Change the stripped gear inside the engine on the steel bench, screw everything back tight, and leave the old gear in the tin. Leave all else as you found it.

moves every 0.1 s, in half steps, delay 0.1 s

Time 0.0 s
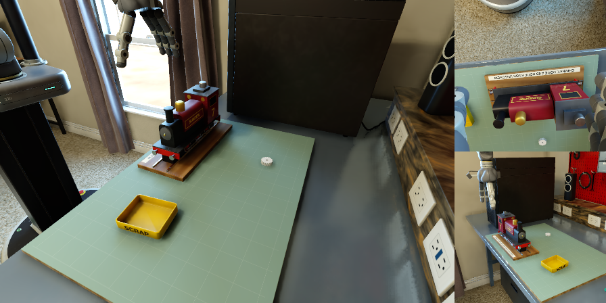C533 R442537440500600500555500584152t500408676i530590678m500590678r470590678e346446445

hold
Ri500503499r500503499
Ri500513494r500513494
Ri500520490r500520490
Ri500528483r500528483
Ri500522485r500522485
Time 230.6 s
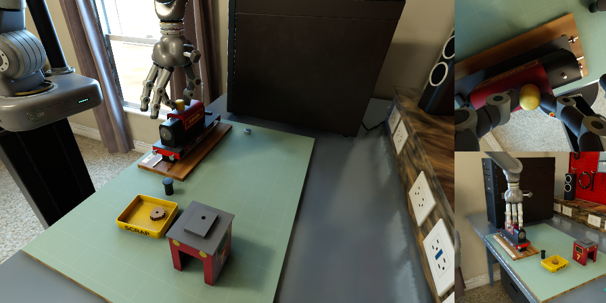C533 R467564418500600500418500442022t500475675i530595676m500521678r470595676e383443427

R500498500500596500500
R500500500500574500500
R498498498500534498500
hold
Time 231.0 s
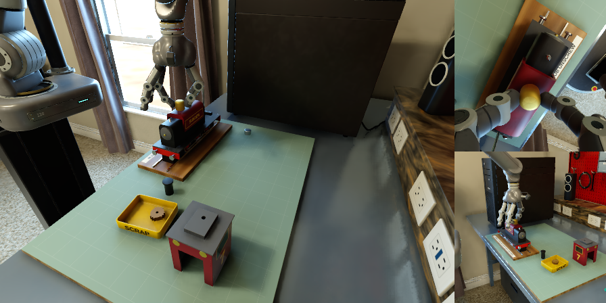C533 R467564418500600500400500500022t500475675i530595676m500521678r470595676e383443429

hold
R500498498500496500500t500507498m500490497
R500498498500492500500t500502499m500497499
R500496498500480500500t500499500m500501500
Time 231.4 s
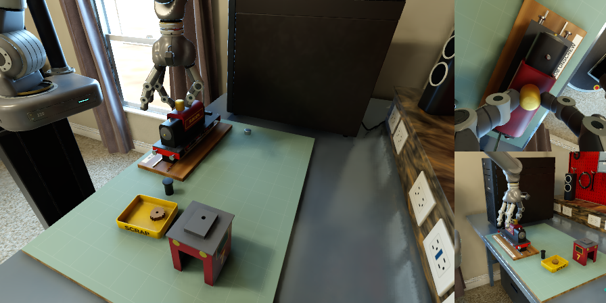C533 R467564418501600500400501499023t500475675i530595676m500521678r470595676e383443429

R500494498500462500500t500498500m500502500
R500490500500436500500t500497500m500503500
R498486502500414500500t500496500m500503500
R500484500500404500500t500497500i500502499m500503500r500502499
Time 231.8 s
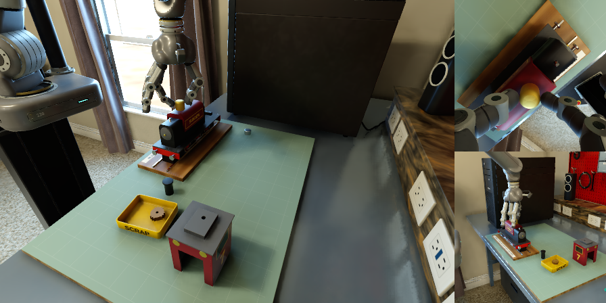C533 R467563418500600500408500461028t500473676i530595676m500524678r470595676e382443428

R500484500500402500500i500515492m500503500r500515492
R500488500500404500500i500517491r500517491
R500494500500404500500i500516490r500516490
R500498500500402500500i500515489m500501500r500515489
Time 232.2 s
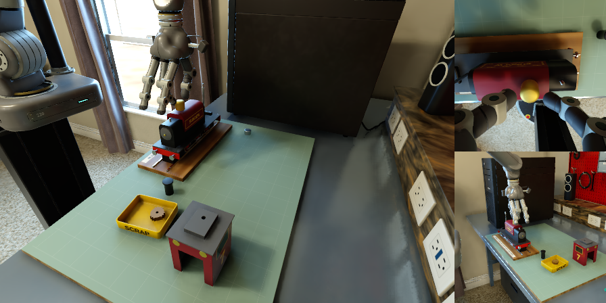C533 R467560418501600500459500409034t500470676i530609669m500527678r470609669e381442427

R500500500500402500500i500513490r500513490
R500500500500404500500i500509493
R500500500500404500500t500499500i500505496r500505496
R500500500500404500500
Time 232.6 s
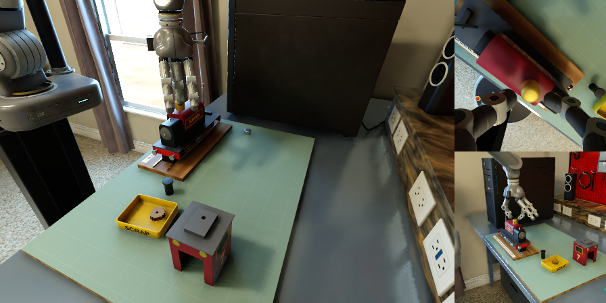C533 R467560418501600500542500409034t500470676i530623658m500528678r470624658e380442425

R500500500500404500500
R500500500498404500500i500501499
R500500500498404500500
R500500500500404500500
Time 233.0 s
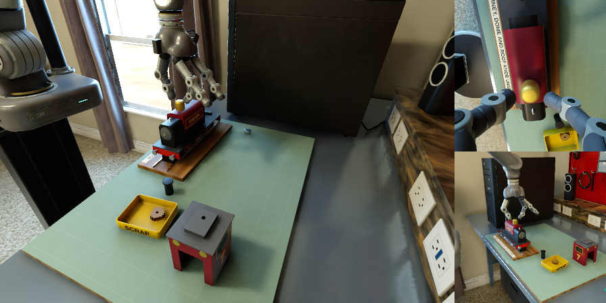C533 R467560418501600500588499453035t500470676i530624657m500528678r470625657e380442424

R500500500500404502500
R500500500500402502500
R498500500500404500500
R498500500500404500500
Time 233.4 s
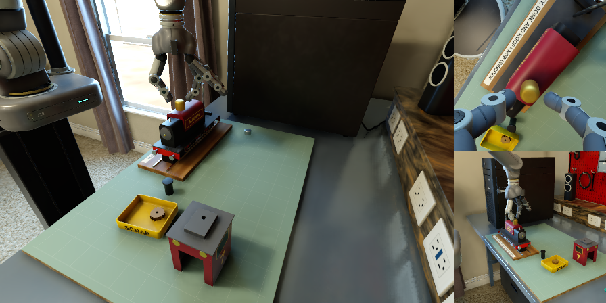C533 R467560419500600500596500527035t500469676i530624657m500528678r470625657e381442423

R498500500500404500500
R500500500500404500500
R500500500500404500500
R500500500500404500500
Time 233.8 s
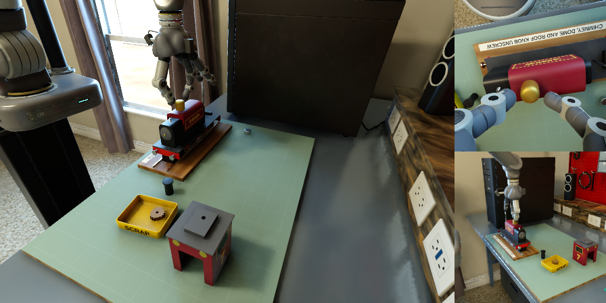C533 R467560419500600500544500590035t500469676i530624657m500528678r470625657e380442421

R500500498500404500500
R500506500500402500500
R500514500500400500500
R500518498498398500500
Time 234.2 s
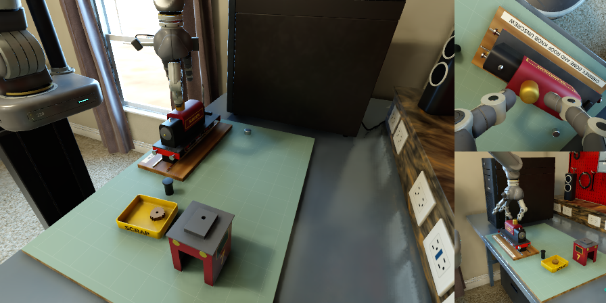C533 R467561419500600500479500598035t500469676i530624657m500528678r470625657e380442420

R500516498498398500500
R500510500500426500500
R500504500500470500500
hold
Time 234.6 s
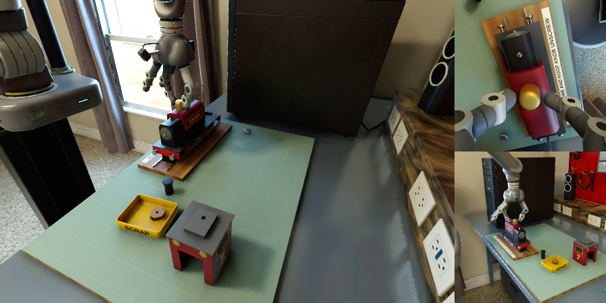C533 R467564418500600500425500567035t500469676i530624657m500528678r470625657e382443417

hold
R500500502t500505500m500495500
R500502502502504500500
R500502500502506500500m500495500
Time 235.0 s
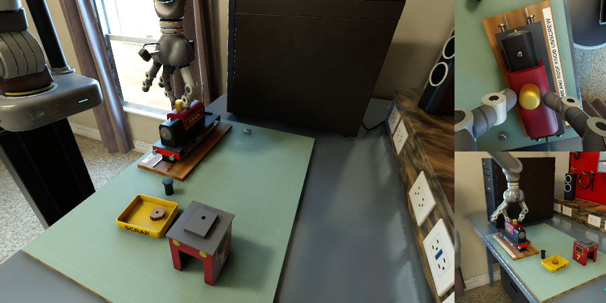C533 R467564419500600500426500567029t500472676i530624657m500525678r470625657e382443417

R500500498500508500500t500505500m500496500
R500500500500520500500t500503499i500499501m500496498
R500500500500534500500t500511496i500495504m500483493r500497503
R498500500500560500500t500519492i500493506m500471487r500493506
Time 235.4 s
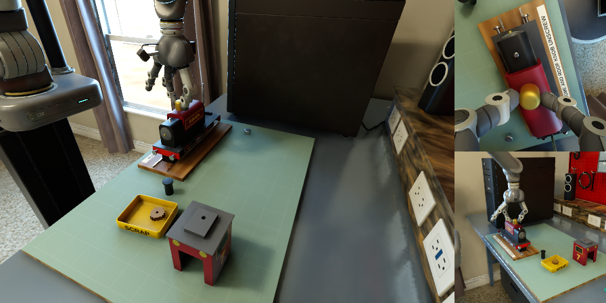C533 R467564419500600500435500576024t500474676i530624657m500522678r470625657e382443417

R498500500500586500500t500520491i500492506m500470486r500491508
R500498500500596500500t500521492i500492506m500469486r500492506
R500498500500596500500i500492506m500470487r500492506
R498498500500596500500i500492505r500493505
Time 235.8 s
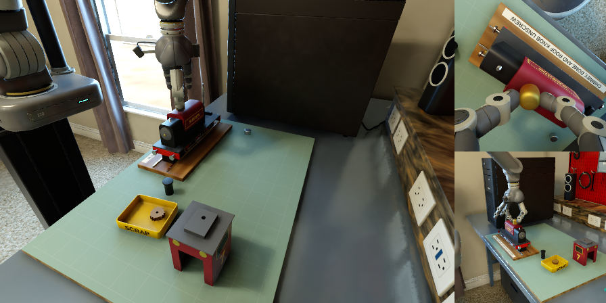C533 R467564419500600500503500600021t500476675i530614665m500520677r470611668e383443419

R498498500500596500500t500520492i500492505m500471487r500497502
R498498500500596500500i500492505
R498498500500596500500t500519493i500492505m500472488
R498498500500596500500t500518493i500492504
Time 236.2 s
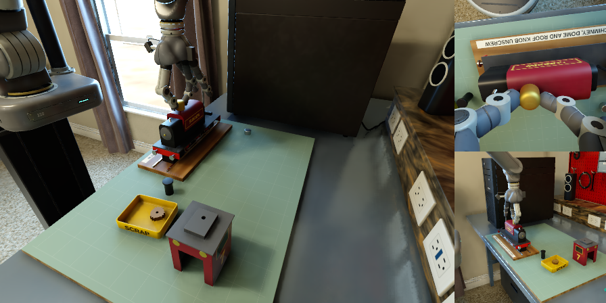C533 R467564418500600500563500578021t500476675i530605671m500520677r470606672e383443421

R498498500500596500500i500491504m500473488
R498498500500596500500i500493504
R500498500500596500500
R500498500502596500500
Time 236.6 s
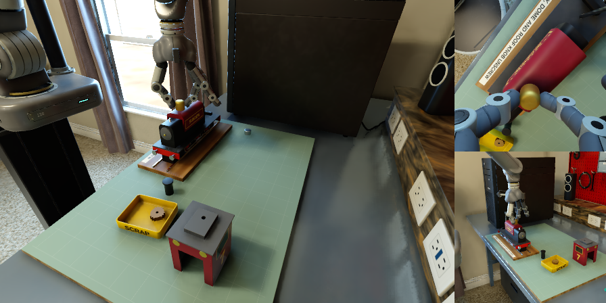C533 R467564418500600500599500514021t500476675i530596675m500521677r470605672e383443422

R498498500502596500500
R498498502500596500500
R500498502500596500500
R500498500500596500500
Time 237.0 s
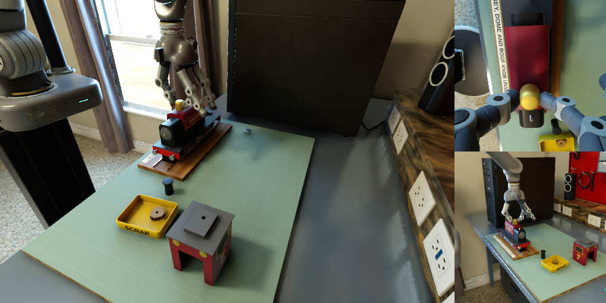C533 R467564418501600500577500436021t500476675i530595677m500521677r470605672e383443424

R500498500500596500500
R500498502500596500500m500474489
R500498500502596500500
R500500500502596500500
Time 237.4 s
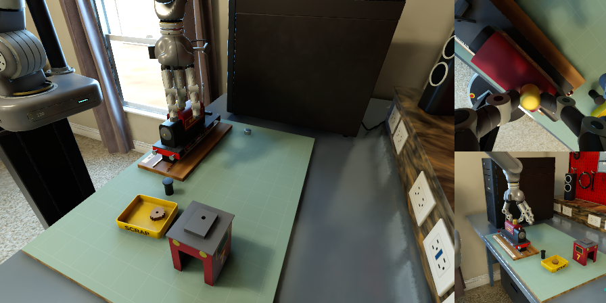C533 R467564418500600500513500401021t500476675i530595677m500521677r470605672e383443426

R500500500500596500500
R500498502500596500500
R500498500500596500500
R500500500500596500500
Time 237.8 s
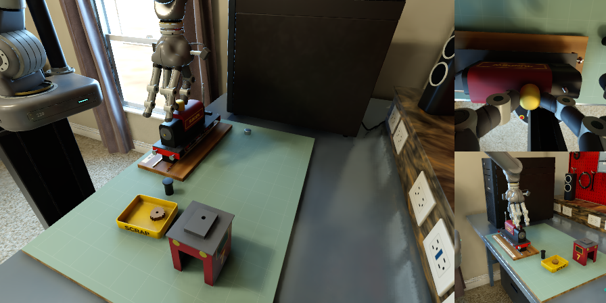C533 R467564418500600500442500418021t500476675i530595677m500521677r470605672e383443428

R500500500500596500500
R500498500500596500500
R500498500500596500500
R500500500500584500500
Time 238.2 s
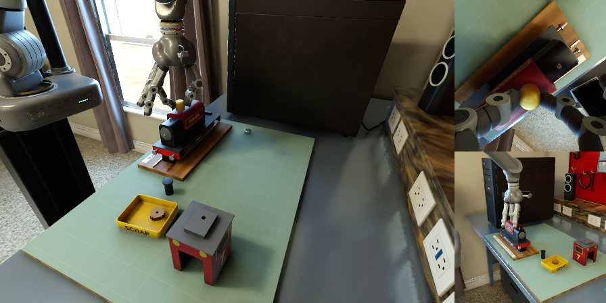C533 R467564418500600500402500480021t500476675i530595677m500521677r470605672e384443429

R500500500500546498500
hold
R498498500500500500500
hold
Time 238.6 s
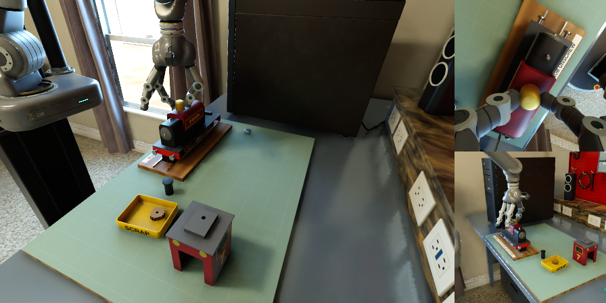C533 R467564418500600500400500500021t500476675i530595677m500521677r470605672e383443430

hold
hold
R500498500500498500500t500516494m500477490
R500498500500494500500t500507498m500489497r500501499
R500498500500480498500t500499500m500500501r500501500
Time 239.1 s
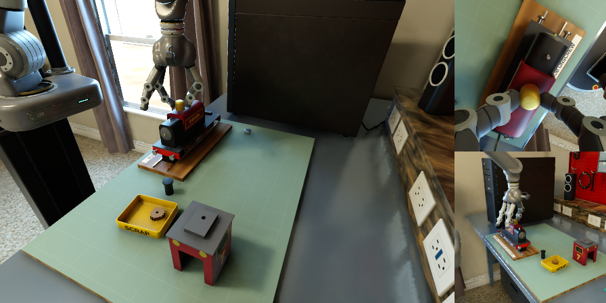C533 R467564418500600500400500499022t500476675i530595677m500521677r470605672e384443430

R500496500500462498500t500498500m500501500
R500492498500436500500t500497500m500502500r500502499
R500488498500414500500t500497500m500503499
R500486500500404500500t500497500i500502499m500504500r500501500
